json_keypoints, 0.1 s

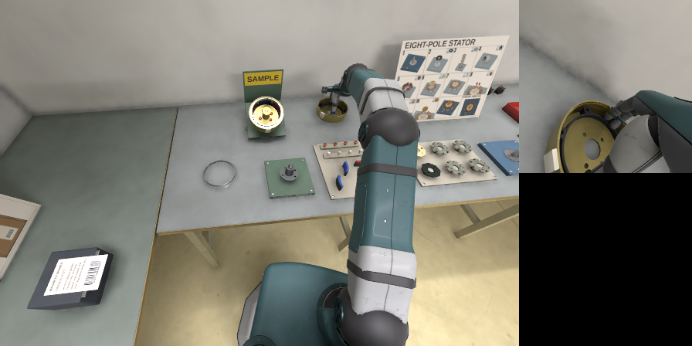R 813 67 831, -1 0 -100, 100 7 -1, 86, tips 16 -2 125, 21 102 125, 4 97 126. Base. Head 14 55. Camera 9 190 1409, 56 14 -82, 24 -97 0
{"arm": {"points": [813.8, 66.9, 951.4, 760.0, 63.1, 831.8, 866.0, 70.4, 831.1], "thumb": [15.6, -1.9, 125.2], "index": [21.2, 102.0, 125.1], "middle": [4.3, 96.5, 126.1]}, "base": [0.0, 0.0, 0.000], "head": [0.244, 0.959]}

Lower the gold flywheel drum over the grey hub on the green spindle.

{"arm": {"points": [812.6, 67.7, 950.3, 752.9, 63.3, 831.2, 868.6, 71.3, 829.4], "thumb": [15.6, -17.4, 121.2], "index": [21.2, 104.9, 124.4], "middle": [4.3, 113.0, 124.2]}}
